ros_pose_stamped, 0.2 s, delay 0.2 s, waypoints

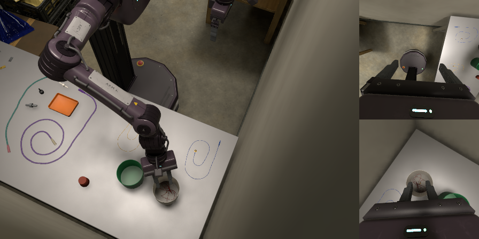R 500 -605 137, 31 -35 -88, -78 -63 -3, 34. L 474 -75 371, 0 0 -100, 0 -100 0, 110. Camera 647 -817 1208, -17 39 -91, 91 41 1
right_pose: {position: {x: 0.4998, y: -0.6049, z: 0.1375}, orientation: {x: 0.875, y: -0.420, z: 0.222, w: 0.091}}
right_gripper: {position: 0.0340}
left_pose: {position: {x: 0.4742, y: -0.0752, z: 0.3713}, orientation: {x: -1.000, y: 0.000, z: 0.001, w: 0.001}}
left_gripper: {position: 0.1100}

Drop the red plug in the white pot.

right_pose: {position: {x: 0.4924, y: -0.5977, z: 0.1895}, orientation: {x: 0.883, y: -0.426, z: 0.178, w: 0.081}}
right_gripper: {position: 0.0600}
left_pose: {position: {x: 0.4743, y: -0.0752, z: 0.3714}, orientation: {x: -1.000, y: 0.000, z: 0.001, w: 0.001}}
